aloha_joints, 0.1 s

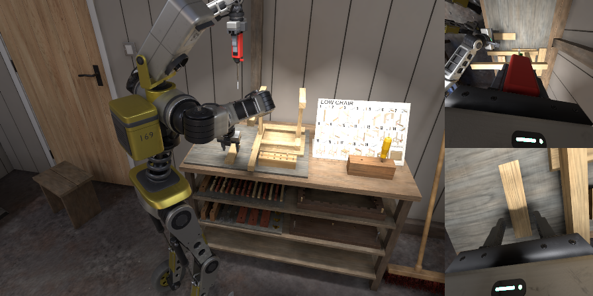R joints 86 -7 -124 83 -113 46 67, 407 116 835, 26 22 -94, 64 -77 0, 59. L joints 126 21 -106 48 -63 110 144, 529 202 1294, 1 -2 -100, 90 44 0, 42. Torso joints 471. Base. Camera -325 -888 1620, 48 70 -53, 81 -58 -4
[2.205, 0.368, -1.842, 0.837, -1.096, 1.923, 2.507, 0.38, 1.496, -0.125, -2.168, 1.457, -1.968, 0.802, 1.162, 0.54, 0.471, 0.000, 0.000, 0.000]

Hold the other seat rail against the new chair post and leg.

[2.207, 0.366, -1.841, 0.835, -1.096, 1.926, 2.507, 0.29, 1.468, -0.132, -2.179, 1.430, -1.986, 0.790, 1.161, 0.54, 0.472, 0.000, 0.000, 0.000]
